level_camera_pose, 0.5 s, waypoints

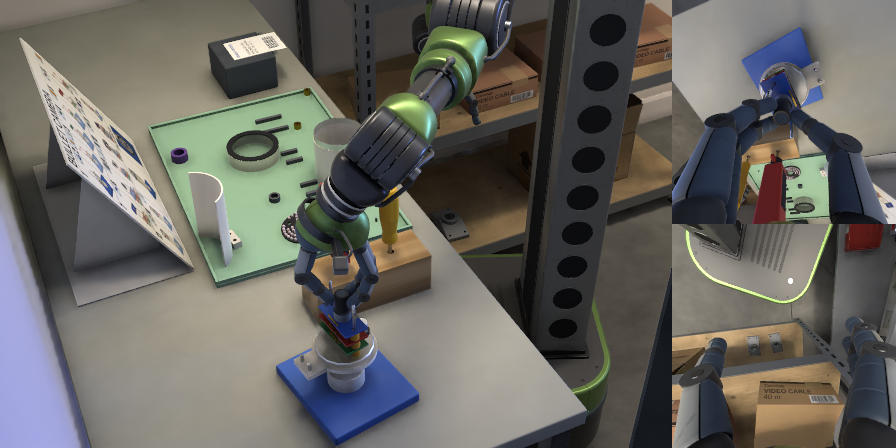R 210 1246 1881, -6 99 -15, -91 -12 -39, 126, tips 0 -75 146, 12 74 147, -12 74 147. L -33 860 909, 3 100 1, -100 3 -4, 13, tips 0 15 146, 12 -16 148, -12 -13 147. Base. Camera 1902, -3 63 77, 100 4 0
R553811720494599485409488461126t500500500i500500500m500500500 L492715477503600501400503496013t500500500i500500500m500500500 B500500500

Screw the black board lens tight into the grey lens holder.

R552811720494599485409488461126 L492715477502600502438503422008t500497498i500504498m500501499
